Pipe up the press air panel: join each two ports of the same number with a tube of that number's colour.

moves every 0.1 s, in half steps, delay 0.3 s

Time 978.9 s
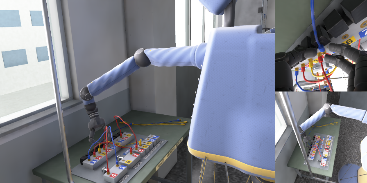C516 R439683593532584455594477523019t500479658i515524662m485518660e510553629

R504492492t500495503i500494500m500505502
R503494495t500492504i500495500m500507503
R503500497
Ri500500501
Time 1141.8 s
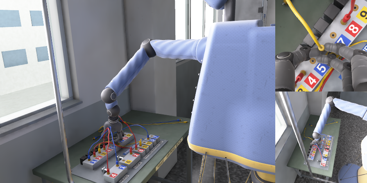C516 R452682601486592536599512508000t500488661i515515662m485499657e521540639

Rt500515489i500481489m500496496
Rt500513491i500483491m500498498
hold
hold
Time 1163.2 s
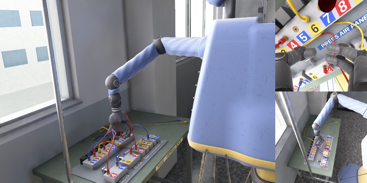C516 R467673592504600496595497531020t500478659i515521660m485520660e541537653

R491502524527522519500
R493504525526524517500
R489500524526526515500
R491504524525526513500
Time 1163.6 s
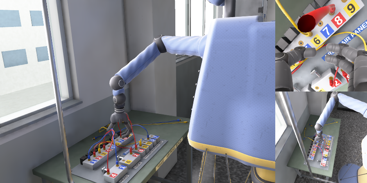C516 R464674598489598515598509518020t500478659i515521660m485520660e540536653

R493504517519530509500
R497502511512534505500
R500498506507536502500
R503496501504538499500
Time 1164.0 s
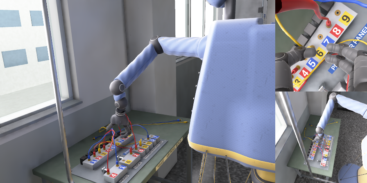C516 R461675605483592534598518501020t500478659i515521660m485520660e531538647

R503496501502538499500t500501500
R501498502502534499500
R501498502501522497500
hold
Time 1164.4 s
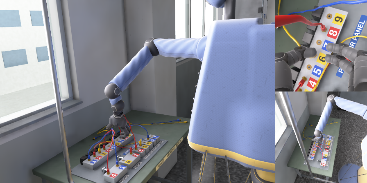C516 R461675606493591541595519474020t500478659i515521660m485520660e525540642

R501496497
Rt500499500
hold
hold
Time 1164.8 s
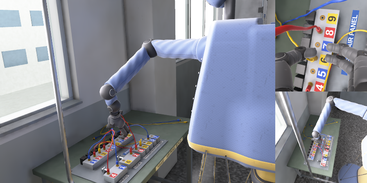C516 R461675607499591542590519461019t500479659i515521660m485520660e523541641

hold
hold
hold
R503492489490502501500
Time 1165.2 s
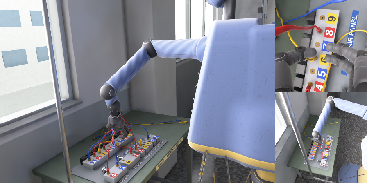C516 R461675607499591542590519462020t500478659i515521660m485520660e523541641

R506486477479504500500t500500499
R509484474475506499500
R506484473473506500500
R503484476471510501500
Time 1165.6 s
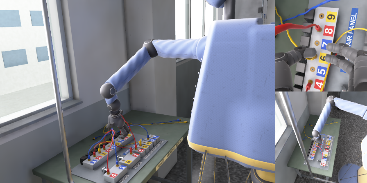C516 R462674605500594535590516459021t500477659i515521660m485520660e527540644

R498484480471516501500t500500501
R493486483473520502500
R490488486476526503500
R488488489476528503500
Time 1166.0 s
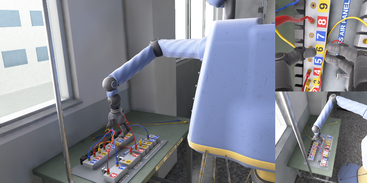C516 R462671599501599515586507449020t500478658i515521660m485520660e537542651

R488488489476528505500
R489488491477528507500
R489488491477528507500
R484488497480528508500
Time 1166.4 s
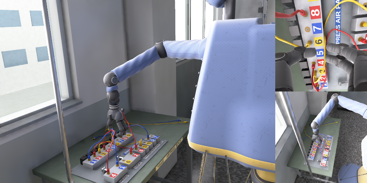C516 R459669597500600497574498432020t500478659i515521660m485520660e545545656

R480488502482530510500
R478488503484532509500
R476488505485532511500e525456513
R477488507485530513500
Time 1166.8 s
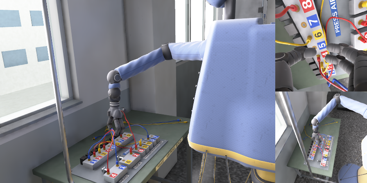C516 R456667596491598482557490418020t500478659i515521660m485520660e555550660

R475484508485530513500
R481492506485532513500
R478486509488532514500
R482490510490530514500
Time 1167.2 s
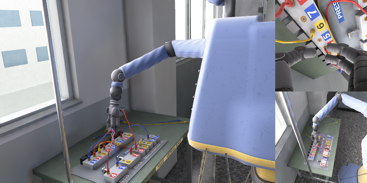C516 R450665597479594475537484408020t500478659i515521660m485520660e562546663

R483490512492528513500
R483494514493528513500
R484494517495528512500
R486496517495526510500e530514508
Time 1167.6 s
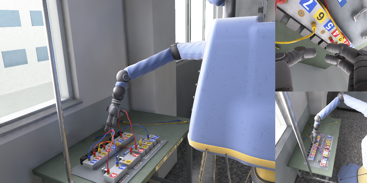C516 R445663600464589474517478404020t500478659i515521660m485520660e571552666

R487494519495526512500
R487494519495526512500
R486494517497526511500
R490496514499524511500
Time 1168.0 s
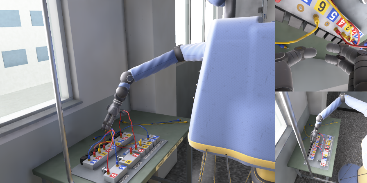C516 R441662605452585479498475403020t500478659i515521660m485520660e577555667

R491496511499520509500
R495496506498512507500
hold
hold
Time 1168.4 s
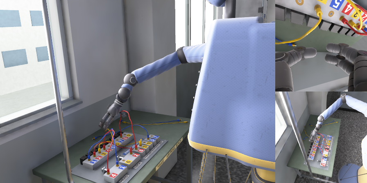C516 R438662609443581487482472406020t500478659i515521660m485520660e581558668

hold
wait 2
R486502494
R469506489501500504500
R457508484500500506500e468512491
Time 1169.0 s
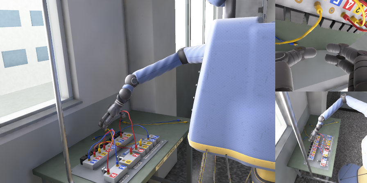C516 R438661609441580487481472406020t500478659i515521660m485520660e582559668

R454508487499502504500
R446502494500512500500
R440498502501522496500
R434492510501528491500
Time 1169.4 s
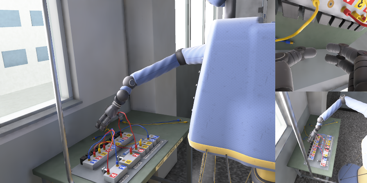C516 R430664607439578487482471406020t500478659i515521660m485520660e575561666

R435488514502532487500
R449490512503528489500e421488468
R465492509501520491500
R485492505501510496500
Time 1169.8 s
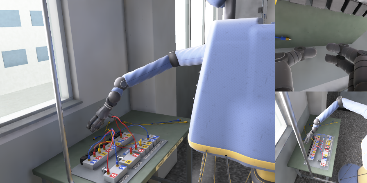C516 R416663609442581497465472411020t500478659i515521660m485520660e558562660

R496494499
hold
hold
hold
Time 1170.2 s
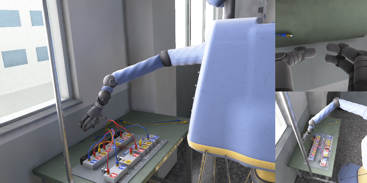C516 R410663611446584505453474416020t500478659i515521660m485520660e551560657

hold
hold
hold
hold
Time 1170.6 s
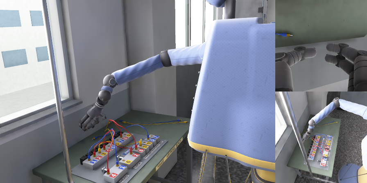C516 R409663611446584505453474416020t500478659i515521660m485520660e551560657

R499478496500496487500
R498456492499490475500
R500438487499484463500
R513436481500480452500
R543454470502478451500
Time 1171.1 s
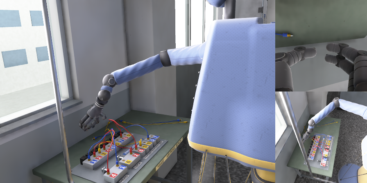C516 R409660611451587503454477414020t500478659i515521660m485520660e546556655

R572482461502478453500
R587498463503478457500
R588506466505480463500
R586510482506484471500
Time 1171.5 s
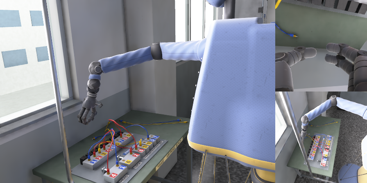C516 R417650606481598498462491408020t500478659i515521660m485520660e532544647

R580510496503488482500
R577502505501492491500
R577494512500496494500
R573486513
